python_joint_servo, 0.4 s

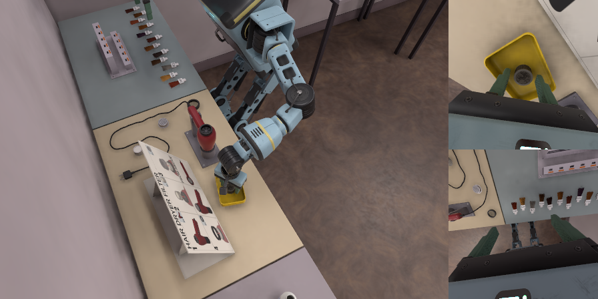R joints 154 26 -89 96 -55 102 -106, 422 -92 385, 0 0 -100, 0 -100 0, 110. L joints 121 80 -109 81 93 -75 28, 448 604 32, 0 0 -100, 46 -89 0, 53. Torso joints 394. Base. Camera 748 1063 1165, -27 -46 -84, -85 52 -1
right.servo_j([2.693, 0.452, -1.562, 1.674, -0.960, 1.782, -1.848])
right.gripper.move(0.110)
left.servo_j([2.115, 1.397, -1.904, 1.410, 1.628, -1.304, 0.483])
left.gripper.move(0.053)
torso.move(0.394)
base.move(0.000, 0.000, 0.000)

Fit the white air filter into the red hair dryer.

right.servo_j([2.692, 0.452, -1.562, 1.674, -0.961, 1.782, -1.849])
left.servo_j([2.210, 1.411, -1.800, 1.453, 1.606, -1.498, 0.592])
left.gripper.move(0.057)
